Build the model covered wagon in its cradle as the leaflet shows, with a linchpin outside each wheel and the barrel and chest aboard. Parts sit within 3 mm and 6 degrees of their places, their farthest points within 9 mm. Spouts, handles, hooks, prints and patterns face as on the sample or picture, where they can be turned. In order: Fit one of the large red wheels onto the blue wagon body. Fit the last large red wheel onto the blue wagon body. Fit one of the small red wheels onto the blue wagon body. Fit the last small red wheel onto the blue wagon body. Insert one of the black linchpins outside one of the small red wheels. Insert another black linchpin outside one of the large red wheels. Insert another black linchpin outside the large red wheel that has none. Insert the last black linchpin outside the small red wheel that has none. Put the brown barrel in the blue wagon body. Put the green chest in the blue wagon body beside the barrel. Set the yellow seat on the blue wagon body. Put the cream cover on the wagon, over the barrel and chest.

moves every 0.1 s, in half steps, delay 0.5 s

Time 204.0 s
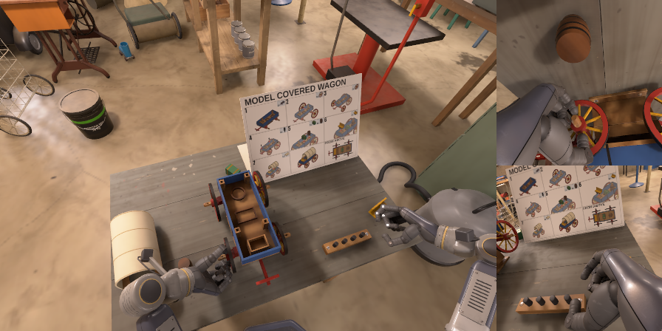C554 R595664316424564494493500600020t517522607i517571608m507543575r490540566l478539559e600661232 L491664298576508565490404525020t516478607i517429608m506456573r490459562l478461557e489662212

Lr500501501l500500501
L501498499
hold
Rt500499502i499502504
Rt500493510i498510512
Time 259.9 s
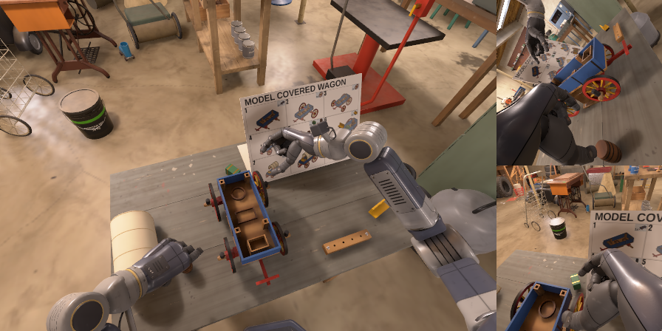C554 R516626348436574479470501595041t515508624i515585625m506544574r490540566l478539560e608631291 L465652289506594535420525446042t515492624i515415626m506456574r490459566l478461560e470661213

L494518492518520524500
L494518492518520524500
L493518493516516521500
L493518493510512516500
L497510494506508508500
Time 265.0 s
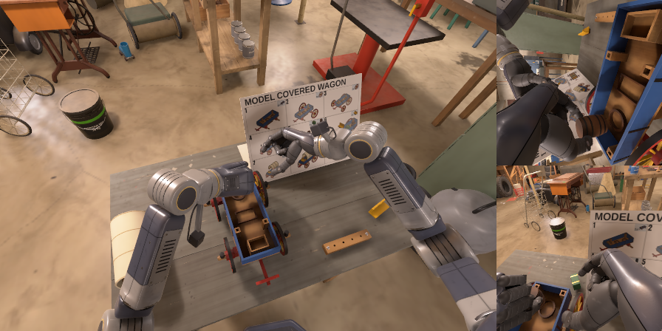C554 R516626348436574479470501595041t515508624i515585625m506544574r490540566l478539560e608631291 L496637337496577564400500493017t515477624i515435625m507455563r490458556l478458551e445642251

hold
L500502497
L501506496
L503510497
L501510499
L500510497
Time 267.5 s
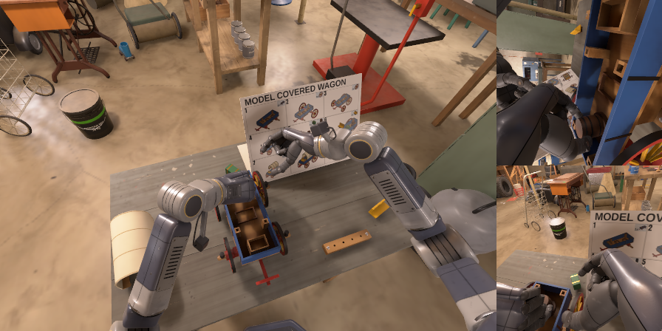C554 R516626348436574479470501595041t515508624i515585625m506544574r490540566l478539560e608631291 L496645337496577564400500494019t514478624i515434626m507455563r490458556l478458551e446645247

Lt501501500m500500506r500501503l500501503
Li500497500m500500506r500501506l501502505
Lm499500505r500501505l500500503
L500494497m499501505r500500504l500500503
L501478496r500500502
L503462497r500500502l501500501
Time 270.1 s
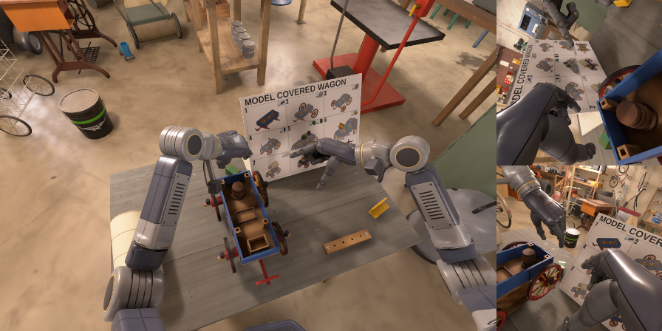C554 R544634344453588492435472571067t515491624i515603625m506544574r490540566l478539560e622639276 L492641358495596527412508454036t515488624i515418626m506456574r490460566l478461559e449628271

R551500489525476492500e520494489 L492542528480478489500
R551500489524476490500e521490490 L492540525482480490500
R549502490524476490500 L494536523487484493500
R548508489525476492500 L497520511494492497500
R545518489525476492500 L499506501
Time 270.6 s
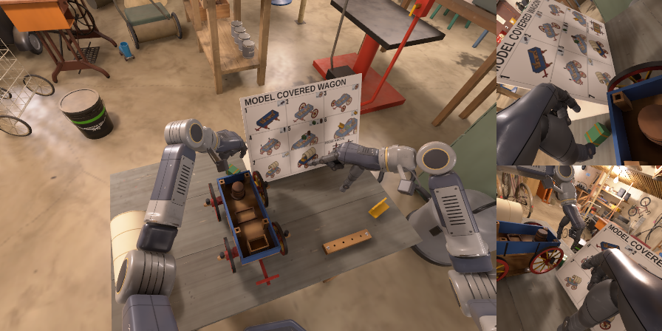C554 R559636342462592504419464546067t515491624i515603625m506544574r490540566l478539560e626640270 L490653367503600503427504432036t515488624i515418626m506456574r490460566l478461559e455623277

R542524489525476492500
R542526489525476492500 L499498496500500500500
R544530490524476490500
R544530490524476490500
R541530490524476490500
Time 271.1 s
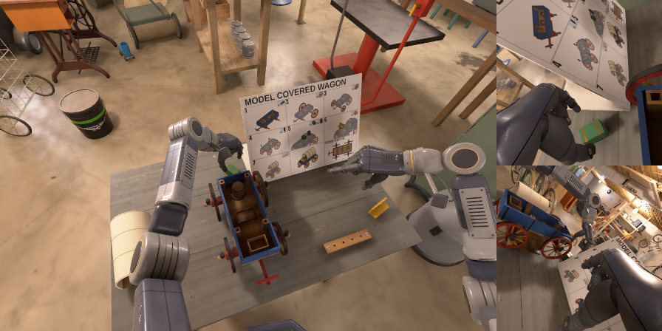C554 R573638340467592519408463517067t515491624i515603625m506544574r490540566l478539560e630640266 L489662372510599491437499423036t515488624i515418626m506456574r490460566l478461559e460618282

R541530490525476492500
R541530490525476492500e510500484
R542530489525476492500e511498486
R544530490524476490500e508498486
R542532492525476489500e506498489
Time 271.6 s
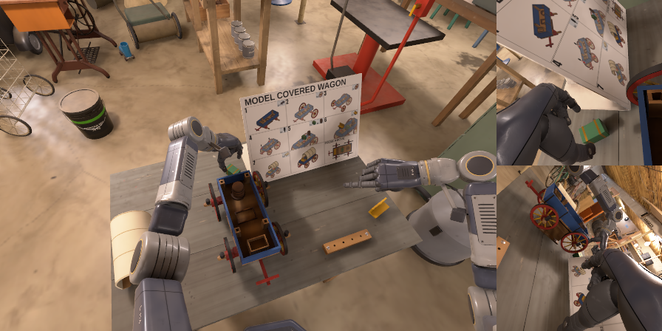C554 R586646338468589533405471487067t515491624i515603625m506544574r490540566l478539560e631642261 L489662372510599491437499423036t515488624i515418626m506456574r490460566l478461559e460618282

R547534490525478489500e507498487
R548536489523478492500
R548534489520480494500
R542530492517486494500
R524518496510492496500
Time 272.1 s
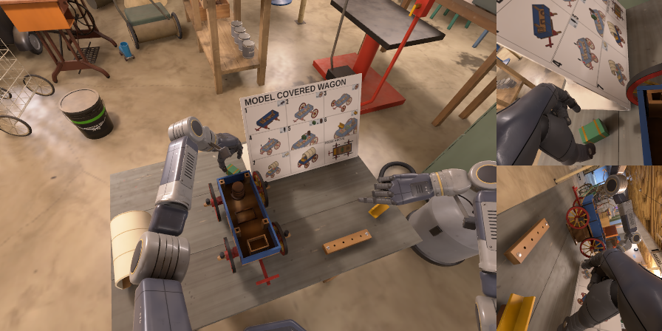C554 R598654337466582547410485460067t515491624i515603625m506544574r490540566l478539560e633642256 L489662372510599491437499423036t515488624i515418626m506456574r490460566l478461559e460618282

R506504497
hold
hold
hold
hold
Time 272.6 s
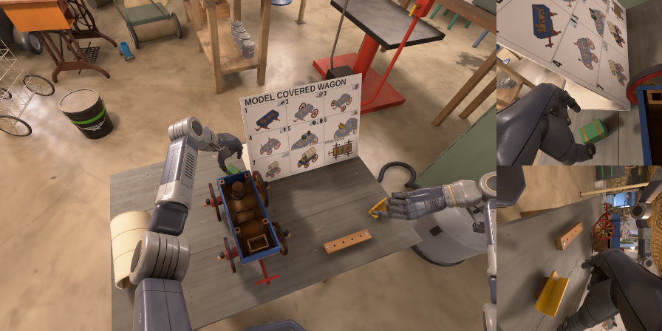C554 R610664335462574556417500444067t515491624i515603625m506544574r490540566l478539560e635642253 L489662372510599491437499423036t515488624i515418626m506456574r490460566l478461559e460618282

hold
L499498496
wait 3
L500516497t500493500i500505500
L501532499501500499500
L501536499i500505500
L500532497t500496500i500505500
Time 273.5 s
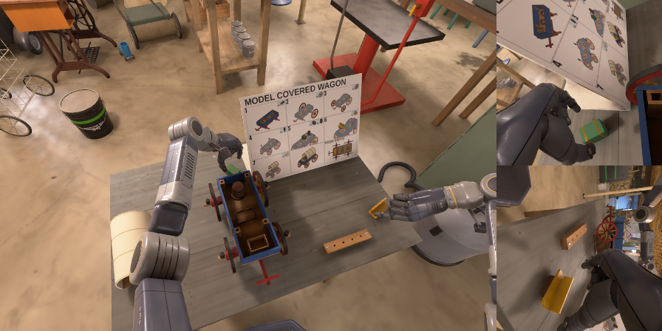C554 R610664335462574555418500443067t515491624i515603625m506544574r490540566l478539560e635642253 L489662372510599491437499423036t515488624i515418626m506456574r490460566l478461559e460618282

L500526497t500497500i500505500
L499520496t500497500i500506500
L497510497t500496500i500506500
Lt500496500i500506500
Lt500496500i500506500
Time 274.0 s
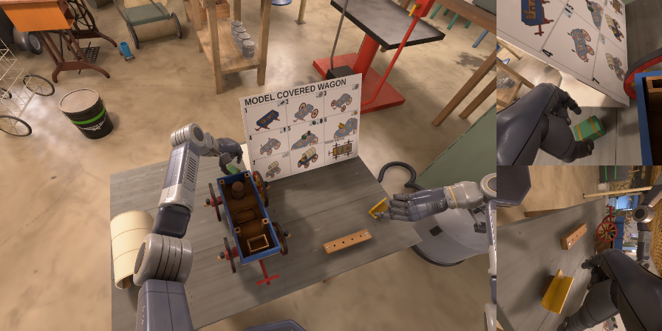C554 R610664335462574555418500443067t515491624i515603625m506544574r490540566l478539560e635642253 L489669372511599491436500423026t515481624i515424626m506456574r490460566l478461559e462620281

Lt500496500i500506500
Lt500496500i500506500
Lt500499500i500503499
Lt501492498i501509497m500500499r500500499
Lt501484495i502516494m500500497r500500497l501500497
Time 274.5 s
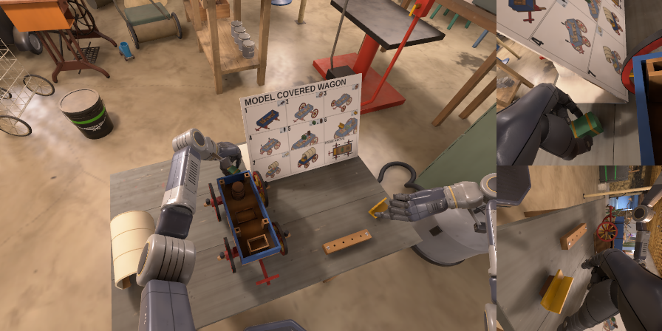C554 R610664335462574555418500443067t515491624i515603625m506544574r490540566l478539560e635642253 L489672372511599491437500423017t515476624i515433626m506456574r490460566l478461559e462621281

Lt502479493i503519493
Lm500500497r500500497
Lm500500497r500500497l501499498
Li503519494m500500497l501499498
Lm500500497r500500497l500500498
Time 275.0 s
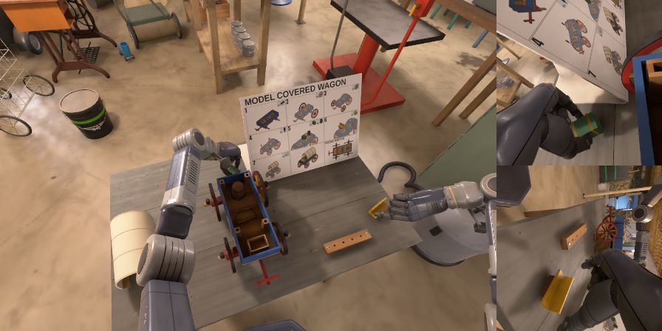C554 R610664335462574555418500443067t515491624i515603625m506544574r490540566l478539560e635642253 L489672372511599491437500423013t515475624i515437625m506456573r490460565l479461558e462621281

Li503519493m500500497l500500498
L500494497t501481495i503520493m500500497r500499497l500500498
L500472497500496500500
L499444496500490500500m500500497r500499498l500499498e479494496
L499424493500482500500e470496490
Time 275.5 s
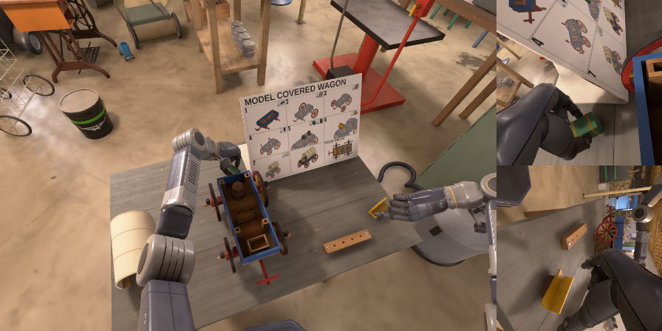C554 R610664335462574555418500443067t515491624i515603625m506544574r490540566l478539560e635642253 L489672372511599491437500423012t515473624i516436626m506456568r490460560l479460554e462621281

L500414489499472499500
L501414487499468499500m500499499r499499499l500499499
L501418484500466500500
R499498499 L503420480500464500500
L503420475500464500500t503480494r500499499
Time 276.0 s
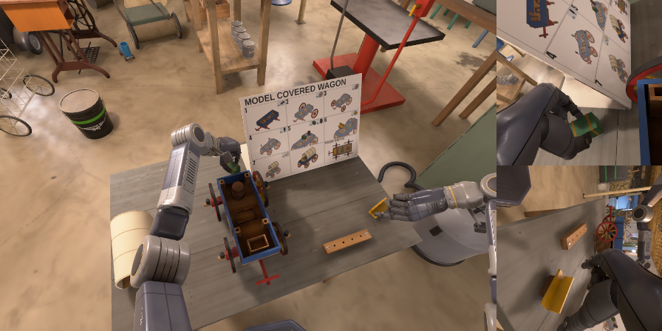C554 R610664335462574555418500443067t515491624i515603625m506544574r490540566l478539560e635642253 L489662372511599492443500418013t515474624i516436625m506456563r490459557l479459551e458621280

L504422467500466500500
L507428459499466499500e486486500
L511438449499466499500e484488499
L513446439500466500500
L514462429500466500500
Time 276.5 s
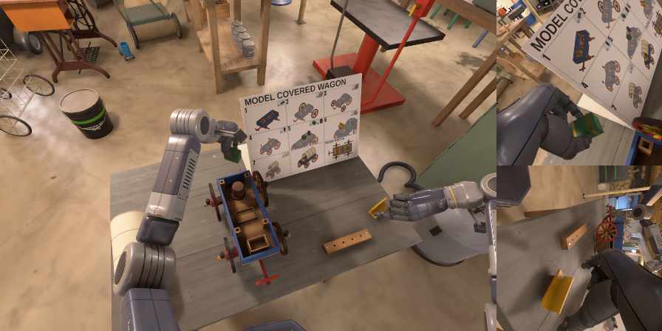C554 R610664335462574555418500443067t515491624i515603625m506544574r490540566l478539560e635642253 L490639368513599497473500404013t515474624i516436625m506455562r490458556l478458551e452620277

L516480422499464499500
L516500419499464499500
L517518418497468500500
L518536417497476500500
L518550417497486500500e503546466
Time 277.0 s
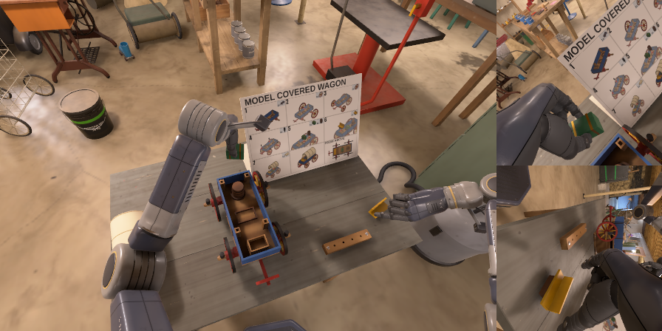C554 R610664335462574555418500443067t515491624i515603625m506544574r490540566l478539560e635642253 L493623353514599502505501400013t515474624i516436625m506455562r490457556l478458550e449620276

L516562425497494500500e499552456
L511568438e500554449
L508562458e501546453
L506546477
L501526490
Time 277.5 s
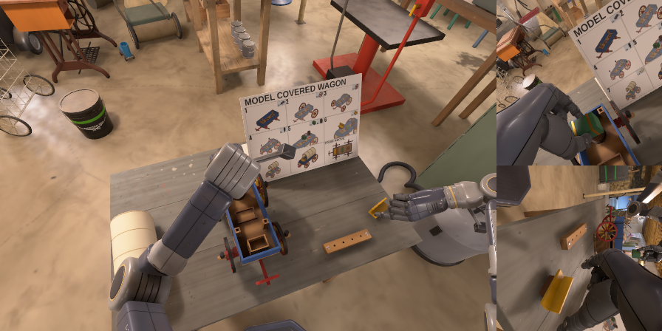C554 R610664335462574555418500443067t515491624i515603625m506544574r490540566l478539560e635642253 L498629331513599505531501405013t515474624i516436625m506455562r490457556l478458550e450630270

R499498499
hold
hold
hold
hold
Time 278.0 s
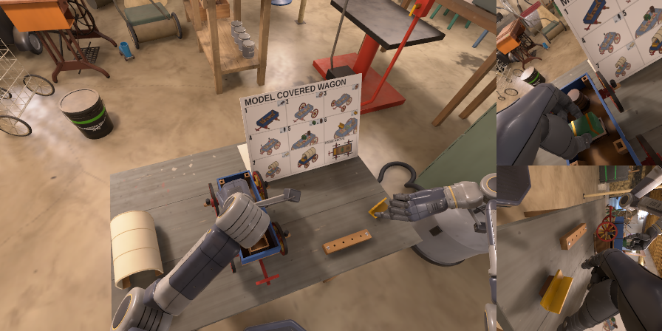C554 R610664335462574555418500443067t515491624i515603625m506544574r490540566l478539560e635642253 L500643321513599505532500405013t515474624i516436625m506455562r490457556l478458550e450640259

L499500499
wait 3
L497502500
L497504500499498499500
L497508500
L499510499
L499510499
L499510499
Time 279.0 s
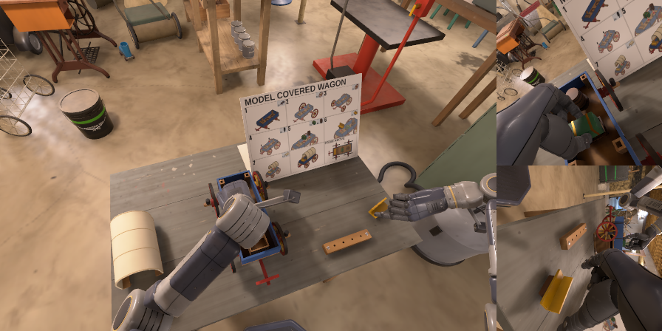C554 R610664335462574555418500443067t515491624i515603625m506544574r490540566l478539560e635642253 L500644322513599504532500405013t515474624i516436625m506455562r490457556l478458550e450641259

L499510499
L497508497
L499504496
hold
L499502499
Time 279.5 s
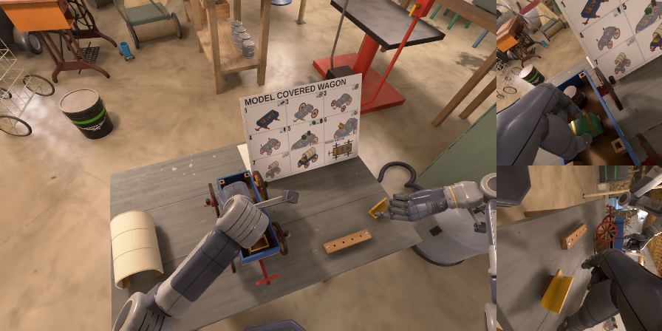C554 R610664335462574555418500443067t515491624i515603625m506544574r490540566l478539560e635642253 L500647322514599504533499405013t515474624i516436625m506455562r490457556l478458550e451642257

hold
Lt501486497i502514496
Lt500496499i500504499
Lt500501500i500499500
Lt500502500i500498500
Lt500503500i500497500
Lt500504500i500495500m500500501r500500501
Lt500505500i500493500m500501505r500503503l500501501
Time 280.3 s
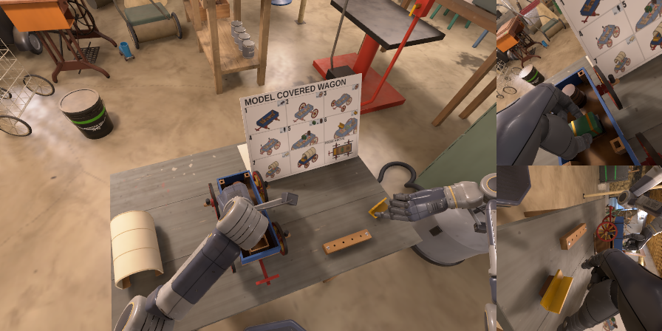C554 R610664335462574555418500443067t515491624i515603625m506544574r490540566l478539560e635642253 L500647322514599504533499405015t515475624i516436626m506455562r490457556l478458550e451643256

Lt500502500m500502507r500502506l501502505
Lm500502508r500501504l500502504
Lt500499500m500500506r500500506l501501506
L500494497m500499504r500499504
L500478497l501500504
L499462499i499500500r500500502l500500502
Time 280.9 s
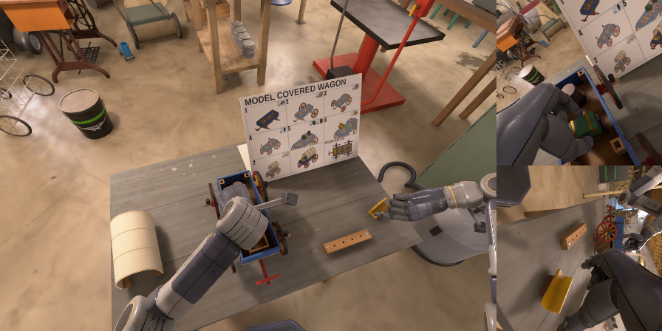C554 R610664335462574555418500443067t515491624i515603625m506544574r490540566l478539560e635642253 L500648322514599504533499405023t515480624i516428626m506456566r490459558l478459551e451643256

L499452499m500500501
L500452497
L500472497i500501500e496480521
L500492497
hold
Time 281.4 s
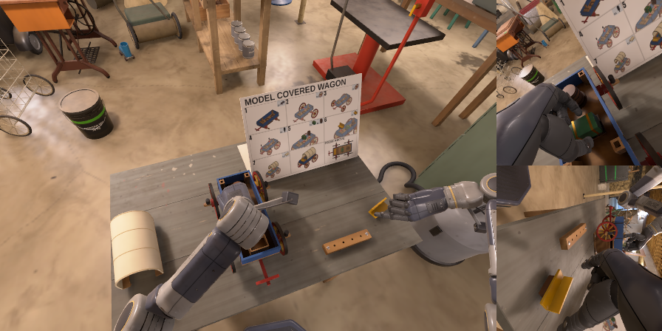C554 R610664335462574555418500443067t515491624i515603625m506544574r490540566l478539560e635642253 L500645322514599504533499405023t515479624i516427626m506456573r490459565l479461559e451641259

hold
L470500490501508499500
L443500483503520500500
L432502480504528501500
L432502480506532500500
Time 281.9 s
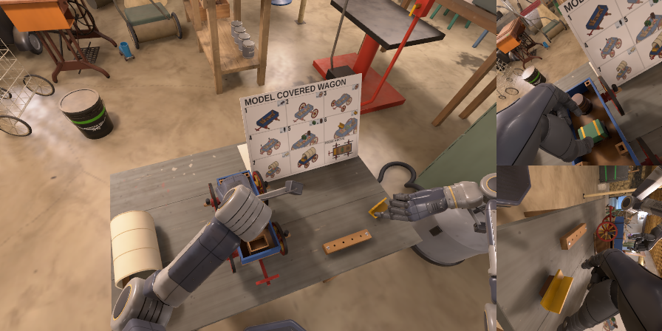C554 R610664335462574555418500443067t515491624i515603625m506544574r490540566l478539560e635642253 L501637322514599504533499405023t515479624i515427626m506457574r490460566l479461559e451637264

L435502480506534500500
L439500482506536503500e473512436
L441500483506536503500e476506445
L441502483506536503500e482506450
L441502480504536501500
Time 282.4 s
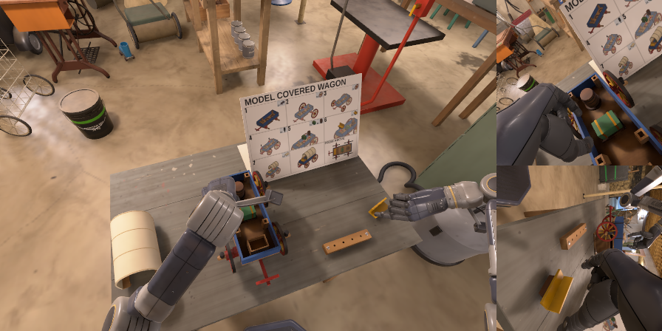C554 R610664335462574555418500443067t515491624i515603625m506544574r490540566l478539560e635642253 L489638319514599504517501401023t515479624i515427626m506457574r490460566l479461559e443642250

L439500482506536500500
L441500483507536501500
L442500482506534503500
L442500482504534501500
L441500483504536501500
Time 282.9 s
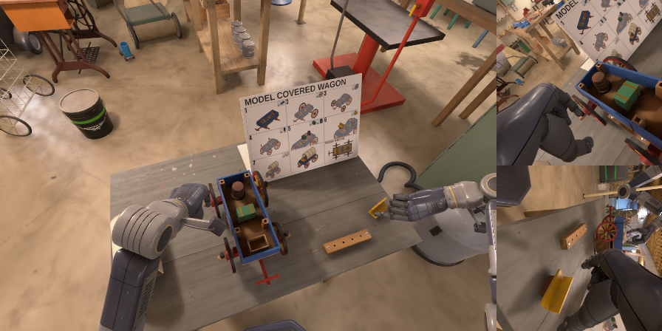C554 R610664335462574555418500443067t515491624i515603625m506544574r490540566l478539560e635642253 L472638314514599504483507402023t515479624i515427626m506457574r490460566l479461559e437644235

L441500483506536503500
L442500482506536503500
L442502482506536503500
L443504483506536503500
L446514483504536501500e472472497
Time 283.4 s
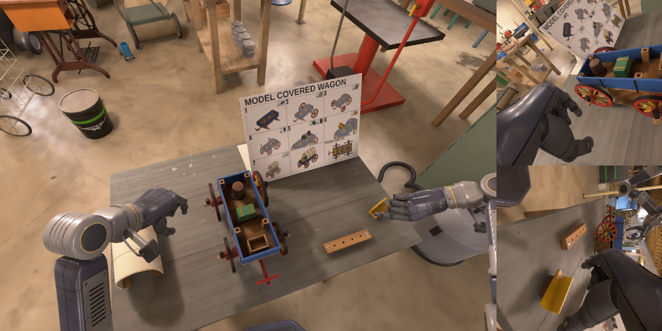C554 R610664335462574555418500443067t515491624i515603625m506544574r490540566l478539560e635642253 L456638310515599505451511414023t515479624i515427626m506457574r490460566l479461559e433642230

L451524484504536501500e467464487
L453528484506534503500e467462487
L455528486506532503500e473464493
L459526487504526501500e476466496
L466520489503518500500e479470496
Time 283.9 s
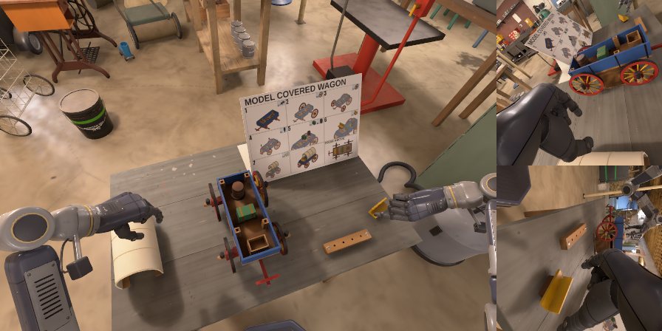C554 R610664335462574555418500443067t515491624i515603625m506544574r490540566l478539560e635642253 L440639305514599505424514436023t515479624i515427626m506457574r490460566l479461559e427636229

L480512492501510501500e487482499
hold
hold
L501498499
hold
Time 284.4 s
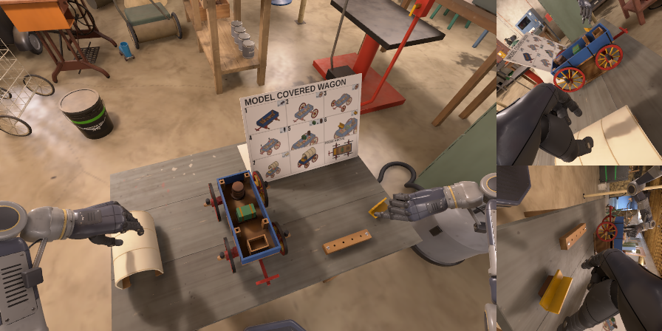C554 R610664335462574555418500443067t515491624i515603625m506544574r490540566l478539560e635642253 L427647302515599505409516461023t515479624i515427626m506457574r490460566l479461559e419626226

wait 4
R494514506 L501500499
R489530511497500500500
R487534513
R490530513 L501498499
R490524510 L501498499
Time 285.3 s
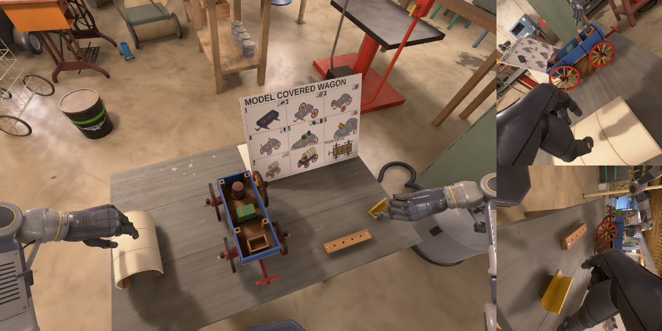C554 R610664335462574555418500443067t515491624i515603625m506544574r490540566l478539560e635642253 L426648301514599505408515464023t515479624i515427626m506457574r490460566l479461559e419626226

R494518506
hold
R500502500
hold
hold
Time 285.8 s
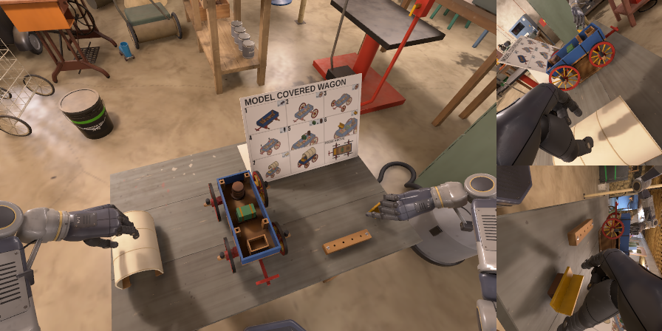C554 R607672339462575554418499443067t515491624i515603625m506544574r490540566l478539560e633643256 L426648302514599505408515464023t515479624i515427626m506457574r490460566l479461559e419626226

hold
hold
R501498499
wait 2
Rt500505501i500496501
Rt500506501i500495501
Rt500505500i500495500
Rt500503500i500496500
Rt500503500i500496500
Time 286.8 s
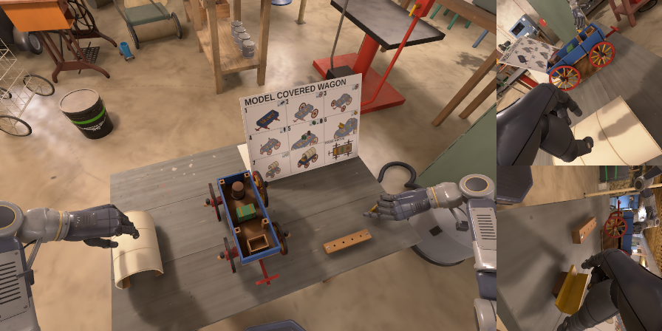C554 R607673339462575554418500443065t515492624i515602625m506544574r490540566l478539560e632643256 L426648302514599505408515464023t515479624i515427626m506457574r490460566l479461559e419626226

Rt500503500i500495500
Rt500503500
Rt500503500i500496500
Rt500503500i500495500
hold
Rt500503500i500496500
Ri500495500
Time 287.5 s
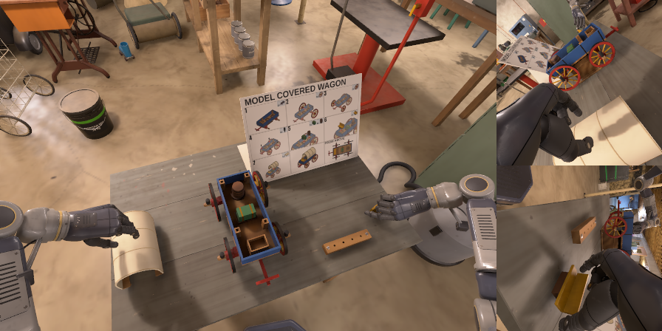C554 R607673339462575554418500443052t515501625i515591625m506544574r490540566l478539560e632643256 L426648302514599505408515464023t515479624i515427626m506457574r490460566l479461559e419626226

Rt500499500i500499500
Rt500507500i500492500m500500499r500500499l501500499
Rt500518500i501483499m500500497r500500497l501500497
Rt501524499i502478498
Rm500500497r500500497l501500497
Rt502524498i502477497m500500497r500500497
Rm500500497l500500498
Rm500500497r500500497l500500498
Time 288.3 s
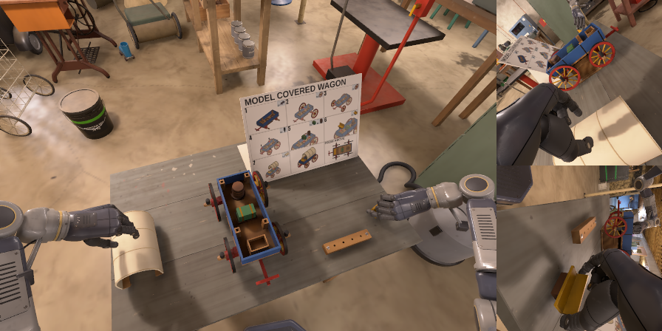C554 R607673339462575554418500443046t515504625i515585626m506544574r490540565l479539559e632643256 L426648302514599505408515464023t515479624i515427626m506457574r490460566l479461559e419626226

Rm500500497l500500498
R500496497m500500497r500501497l500501498
R490478493
R477460489500502500500m500500497r500501498l500501498e501502490
R453448482500506500500e496510482
R434444473500506500500e486518480
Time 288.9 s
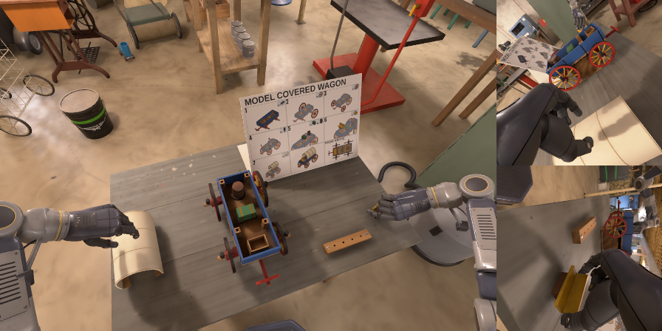C554 R607673339462575554418500443044t515505625i515584626m506544568r490540560l479539554e632643256 L426648302514599505408515464023t515479624i515427626m506457574r490460566l479461559e419626226

R421446469501506501500m500501499r500501499l500501499e479520482
R418448469501506501500
R418450466500506500500
R418450466500506500500r500502499
R417452467501506501500
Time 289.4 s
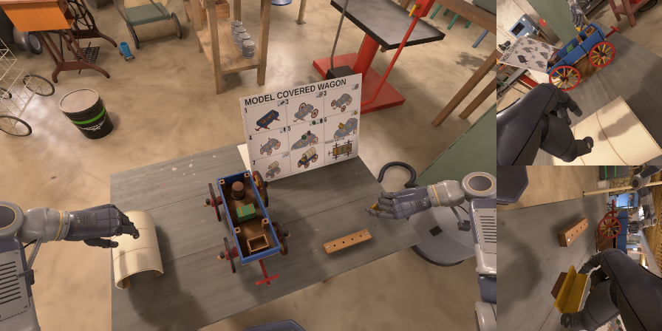C554 R599664336464575555416500445044t515505625i515584626m506544563r490541557l478541551e631645253 L426648302514599505408515464023t515479624i515427626m506457574r490460566l479461559e419626226

R417454467500506503500e487506510
R415456466499506501500e492502517
R415458466500508500500e490498524
R414458465501508501500e490496530
R414460465500506503500
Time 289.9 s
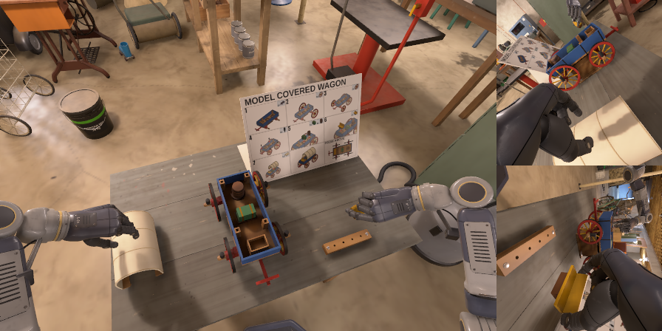C554 R576650328468575558413501451044t515505625i515584626m506545563r490543556l478542551e625650251 L426648302514599505408515464023t515479624i515427626m506457574r490460566l479461559e419625226

R414462465499506501500
R414464465500506500500
R411468465501506501500
R411472465500506503500
R409478463499508501500
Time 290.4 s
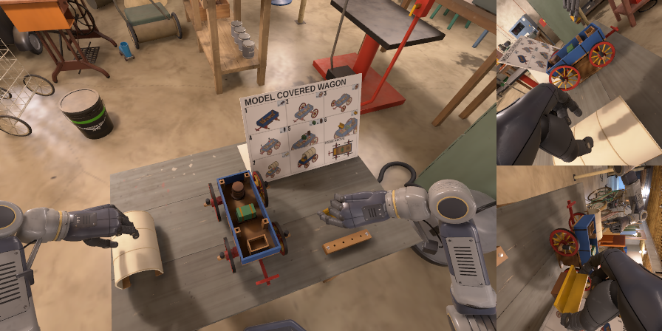C554 R552638319472575560410500457044t515505625i515584626m506545563r490543555l478542551e622649259 L426648302514599505408515464023t515479624i515427626m506457574r490460566l479461559e419626226

R409486463500508500500
R414504465501506501500
R425522467500506503500
R452536477
R479540487501502501500
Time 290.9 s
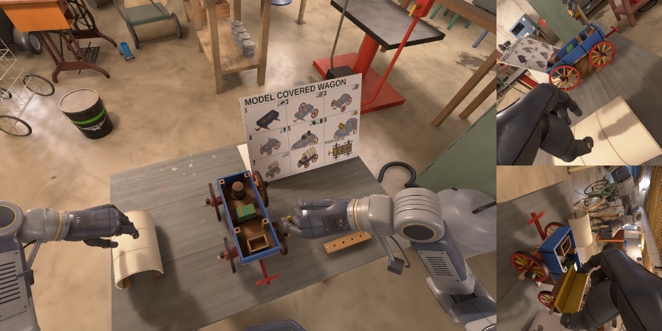C554 R527629309475575561407500463044t515505625i515584626m506545563r490543555l478542551e613642278 L426648302514599505408515464023t515479624i515427626m506457574r490460566l479461559e419626226

R494526494
hold
hold
hold
hold
